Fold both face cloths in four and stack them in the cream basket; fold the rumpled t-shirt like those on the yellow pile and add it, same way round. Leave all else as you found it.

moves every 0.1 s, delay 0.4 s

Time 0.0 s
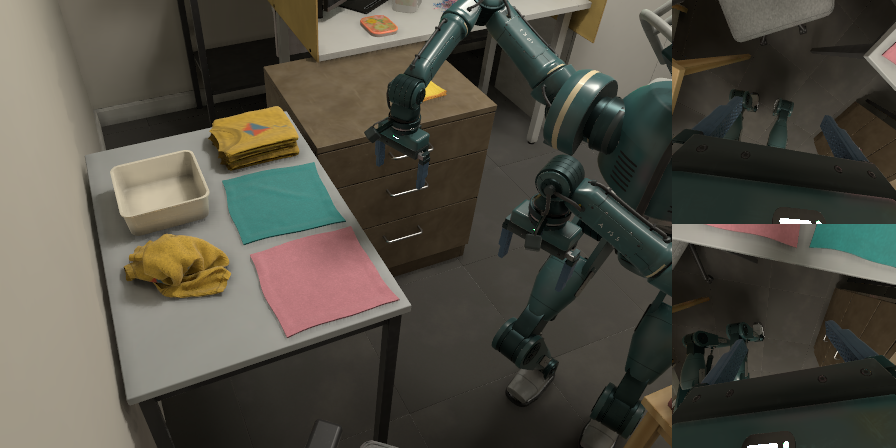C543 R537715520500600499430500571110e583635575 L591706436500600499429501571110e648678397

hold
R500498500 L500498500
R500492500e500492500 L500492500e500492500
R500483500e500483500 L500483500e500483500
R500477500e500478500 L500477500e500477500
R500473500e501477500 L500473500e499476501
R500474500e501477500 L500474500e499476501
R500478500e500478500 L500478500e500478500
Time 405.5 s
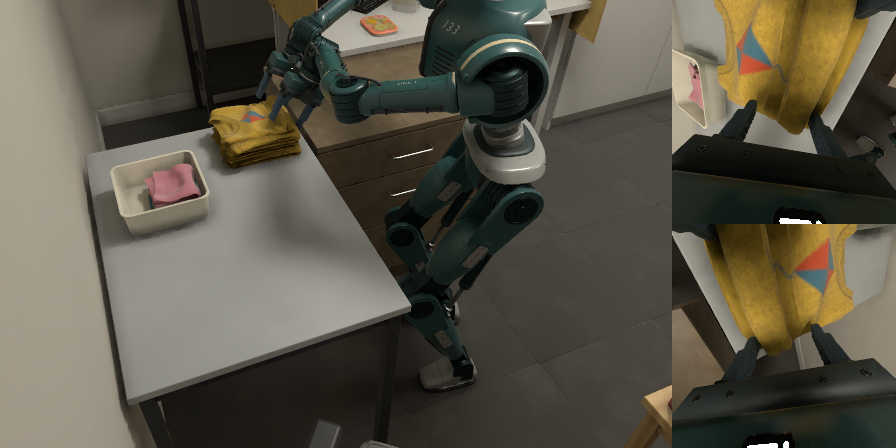C543 R455723616452585480421448468074e531664683 L466723587451585480579553532074e509668525

R500500500500500499503 L500500500501500500503
hold
L500500500500500500500
hold
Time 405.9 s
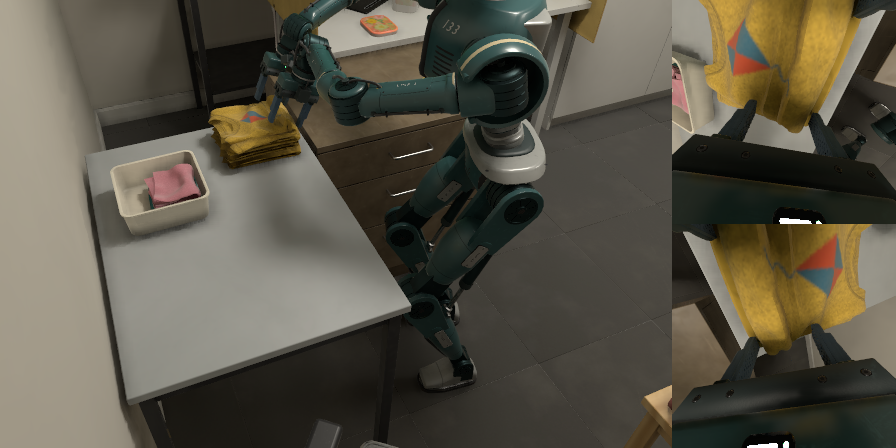C543 R455723616462591485415459466074e526663680 L466724587462591484584541534074e509668524

hold
R501498501 L501498500
R502495501500500500504 L503495501500500499504
R504491502501501500500 L504491502
R506487502501501500507 L505487502500501499507
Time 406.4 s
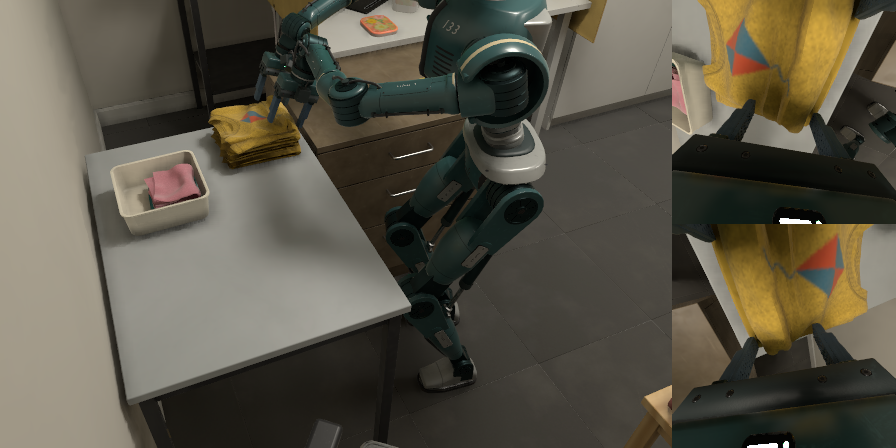C543 R455723616463592485415460466077e526663679 L466724587462591485585541534077e509668524

R506483503501501499500 L506484502501501499500
R506481503500502498511 L507480501501502498511
R506477503501502498500 L508475498501503497500
R507473504501503498514 L509471495501503497513
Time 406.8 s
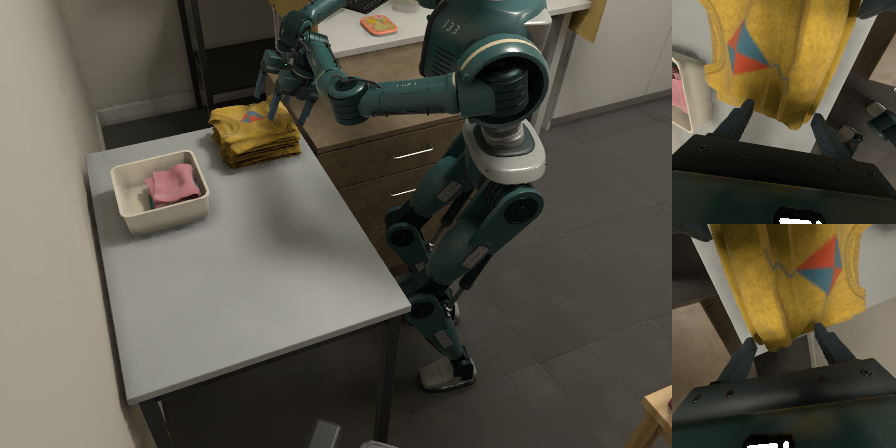C543 R456720617463592486415460466085e527661680 L467721588463592485585540534085e508667524

R507470504501504497500 L510469493501503498500
R507469505501504497500 L510468492500504498500
R509470506501504497500 L512469490500505497500
R510471507501505496500 L513471486501505496500e496481480
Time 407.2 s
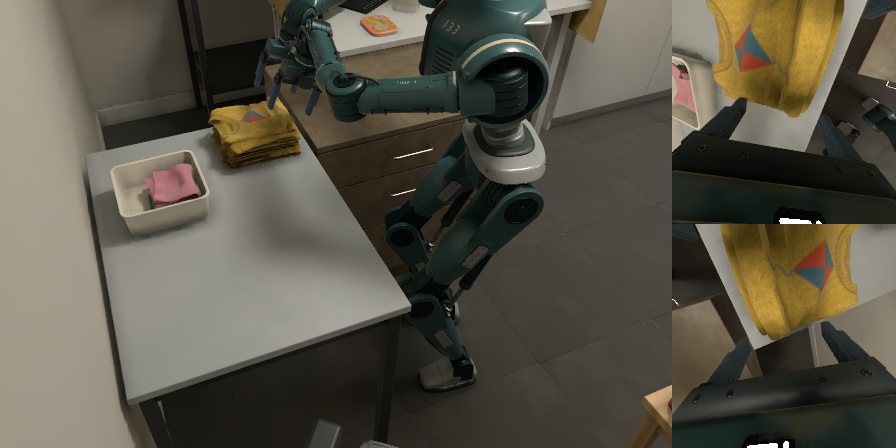C543 R458713618464593487413462468099e528659682 L470713588465593487587537532099e507664522

R511472508501506496500 L515472482501505496500e496472475
R511473508501506496500e502491503 L515473480501505496500e497466474
R510479507501504497500e501492503 L513479483500504497500e499472479
R507485505501503498500 L509485487500503497500e501477484
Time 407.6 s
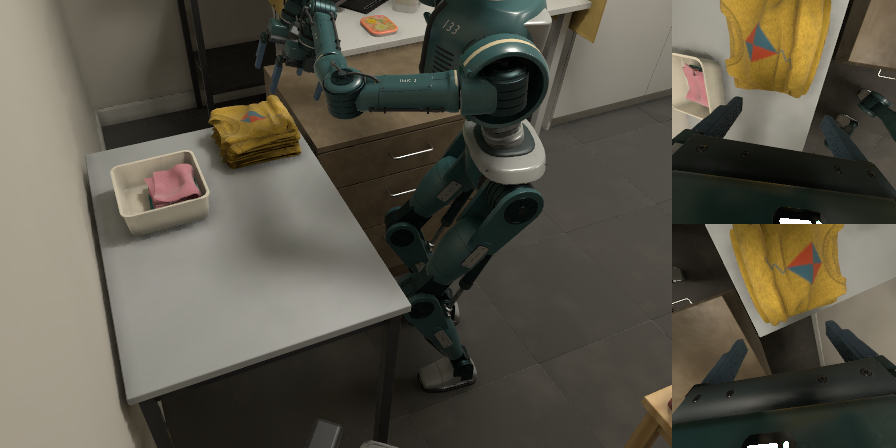C543 R463698621468594491410467473110e529653683 L475698583468594491591533526109e505656514

R503492503 L505492494e501485491
R501499501 L502499498
hold
hold
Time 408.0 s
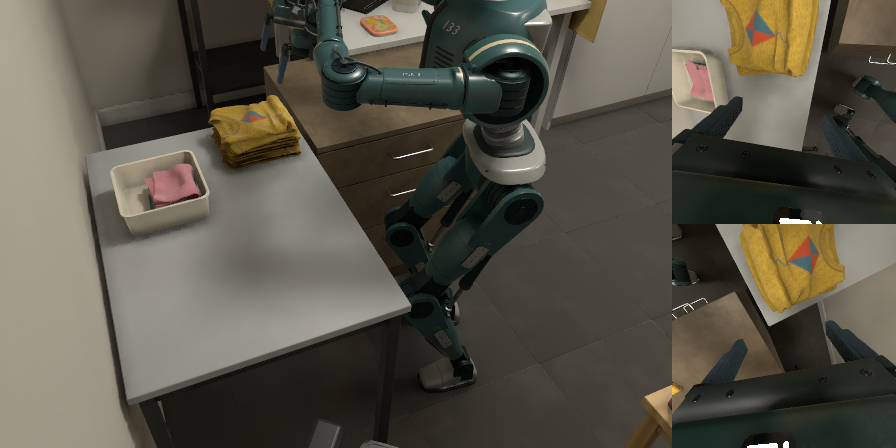C543 R467688624472596494406471479110e530649684 L481687576472596494594529520109e504644505

hold
hold
hold
hold
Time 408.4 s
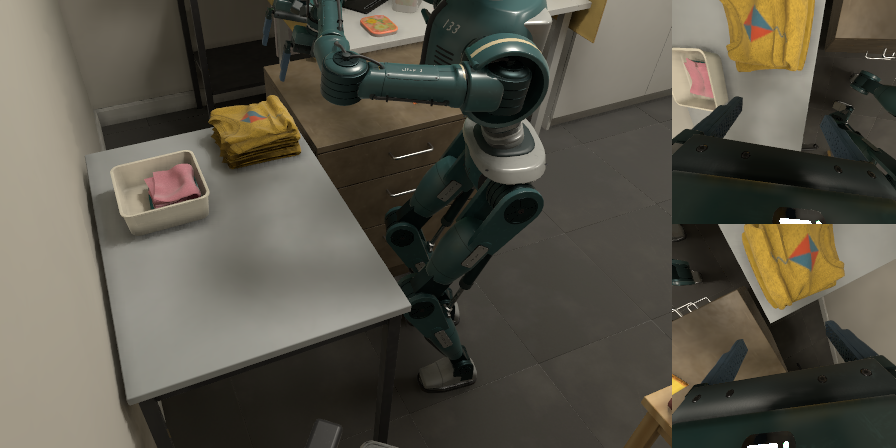C543 R467687624472596495406472480110e530649684 L482686575473596494594527520109e505643504

hold
hold
hold
hold
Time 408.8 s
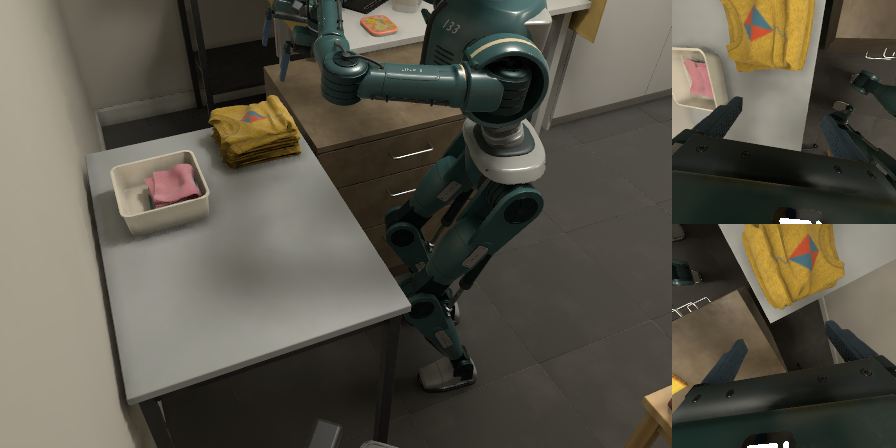C543 R467687624472596495406472480110e530649684 L482686575473596494594527520109e504643504

hold
hold
hold
hold
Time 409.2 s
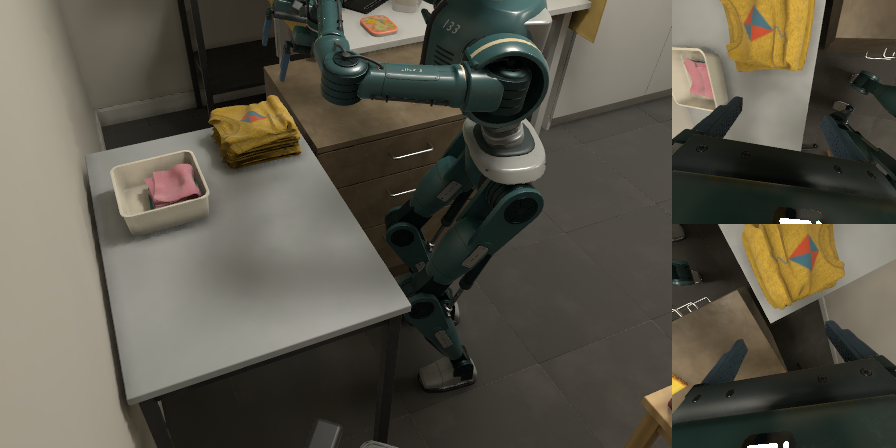C543 R467687624472596495406472480110e530649684 L482686575473596494594527520109e504643504

done
